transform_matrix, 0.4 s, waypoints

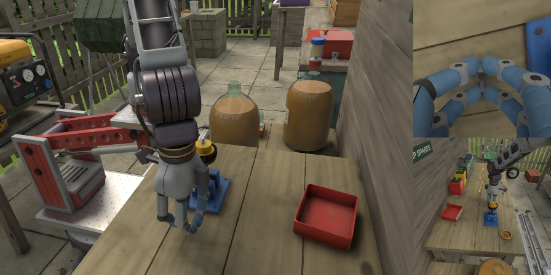R 632 -516 41, 0 0 -100, 20 98 0, 0, tips 19 -9 146, 18 6 146, -18 7 147, -18 -7 147. Base. Camera 804 -867 452, -28 81 -52, 95 30 -5
matrix: -0.980 0.200 0.003 0.632 0.200 0.980 -0.003 -0.516 -0.003 -0.002 -1.000 0.041; gripper: 0.000; thumb: 0.019 -0.009 0.146; index: 0.018 0.006 0.146; middle: -0.018 0.007 0.147; ring: -0.018 -0.007 0.147
base: 0.000 0.000 0.000

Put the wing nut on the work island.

matrix: -0.978 0.208 0.002 0.632 0.208 0.978 -0.002 -0.516 -0.002 -0.002 -1.000 0.026; thumb: 0.019 -0.008 0.146; index: 0.018 0.004 0.145; middle: -0.018 0.005 0.146; ring: -0.018 -0.005 0.146
